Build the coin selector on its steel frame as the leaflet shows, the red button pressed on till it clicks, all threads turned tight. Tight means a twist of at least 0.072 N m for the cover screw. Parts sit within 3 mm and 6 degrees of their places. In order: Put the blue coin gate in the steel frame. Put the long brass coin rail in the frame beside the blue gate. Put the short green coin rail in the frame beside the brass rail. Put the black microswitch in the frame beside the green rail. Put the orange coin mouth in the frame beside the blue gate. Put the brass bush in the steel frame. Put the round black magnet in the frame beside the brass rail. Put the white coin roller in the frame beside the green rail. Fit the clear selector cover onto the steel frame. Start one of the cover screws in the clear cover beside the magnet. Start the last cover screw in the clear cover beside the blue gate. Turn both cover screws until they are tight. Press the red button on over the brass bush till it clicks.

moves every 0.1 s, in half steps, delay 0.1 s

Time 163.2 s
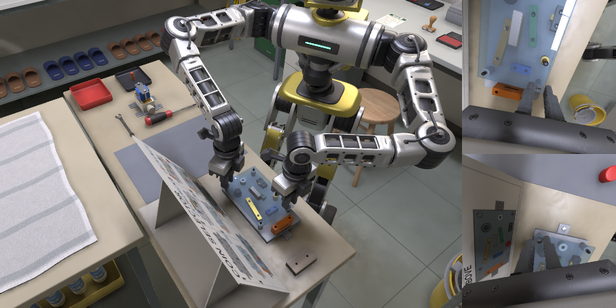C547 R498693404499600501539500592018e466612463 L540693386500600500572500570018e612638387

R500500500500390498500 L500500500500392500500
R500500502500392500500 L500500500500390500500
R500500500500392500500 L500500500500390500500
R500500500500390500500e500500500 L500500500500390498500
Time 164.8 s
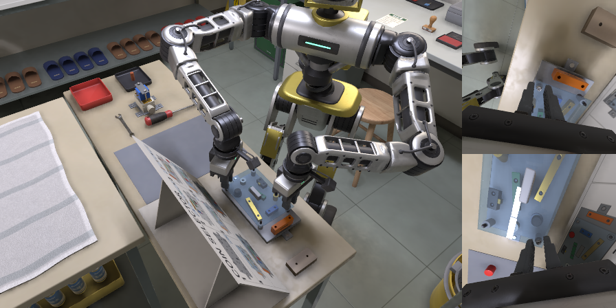C547 R498693404499600501467500406018e464618464 L540693386500600500433500426018e611648390

R500500500500478500500 L500500500500480500500
L500500500500492498500
R498500498500498500500
L500500502500500500500
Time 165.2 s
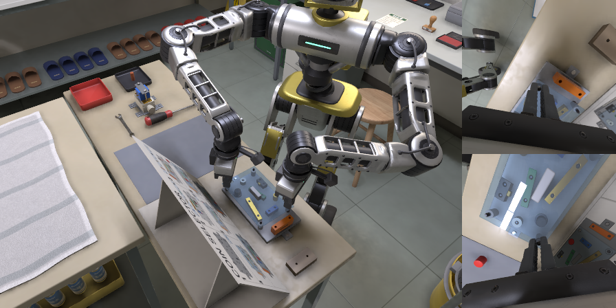C547 R498693404499600501481501402008e464619464 L540693386500600500444500417007e611649390

hold
hold
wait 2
R498500498498546500500 L500500502500546500500
R498500498498592502500 L500500502500592500500
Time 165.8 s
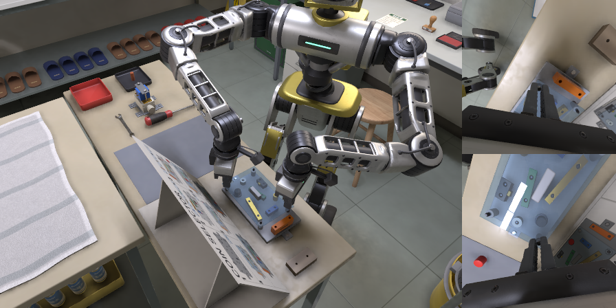C547 R498693404500600501482501402008e464619464 L540693386500600500444500417007e611649390

R498500498498610502500e504486497 L500500502502610500500
R500500500500612502500 L500500502502612500500
R500500500500612502500 L500500502500614500500
R500500500498612502500 L500500502500614500500
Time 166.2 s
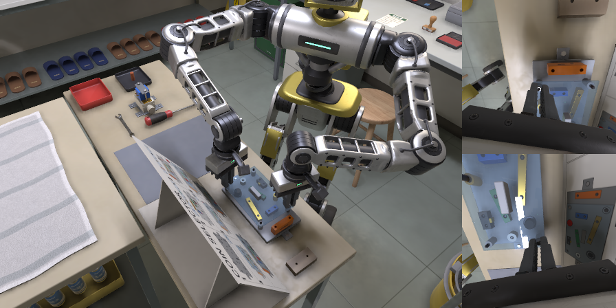C547 R498693404500600501420500439008e465617464 L540693386500600500403500475007e612646389

R500500500498612500500 L500500502500612500500
R500500500500612500500 L500500502500610500500
R500500500500610500500 L500500502500612500500
R500500500500610502500 L500500502500612500500
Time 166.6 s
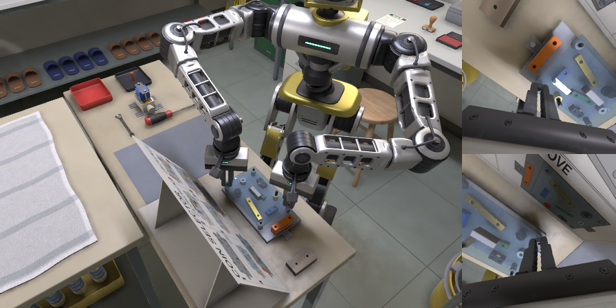C547 R498693404500600500402500518008e465616464 L540693386500600500416500555007e612643388

R500498500500612502500e504490497 L500500502500612500500
R502498500498612500500 L500500502502612500500
R502498500498610500500 L500500502502612500500
R502498500500610500500e506486497 L500500502500610500500
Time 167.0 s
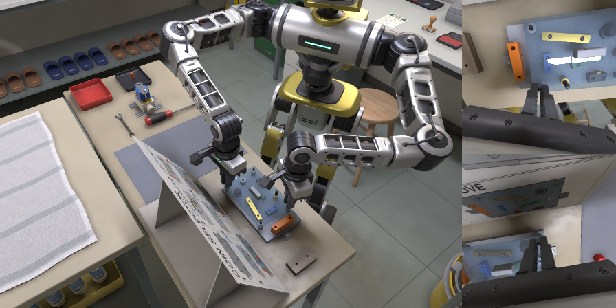C547 R498693404500600500455500589008e465615464 L540693386500600500494500600007e612640387

R502498500500612500500 L500500502500610500500
R502498500500612500500 L500500502500612500500
R502498498500610500500 L500500500500612500500
R502498498500604502500 L500500500500604500500
